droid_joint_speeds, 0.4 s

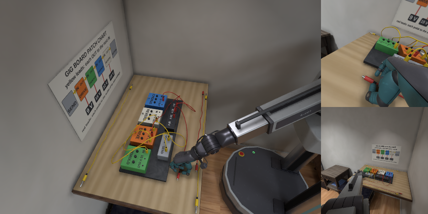R joints -36 70 119 -11 -29 47, 609 424 18, -2 34 -94, 100 7 0, 8, tips 18 29 104, 18 67 105, 6 36 87, -9 31 78, -18 33 71. Torso joints 695. Base. Camera 548 820 902, 25 -64 -72, -94 -35 -1

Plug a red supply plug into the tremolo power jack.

[-0.03, -0.04, 0.021, -0.06, 0.04, 0.08, 0.92, 0.000, 0.000, 0.000, 0.000, 0.000, 0.000, 0.000, 0.000, 0.000, 0.000, 0.000, 0.000, 0.000, 0.000, 0.000, 0.000, 0.000, 0.000, 0.000]
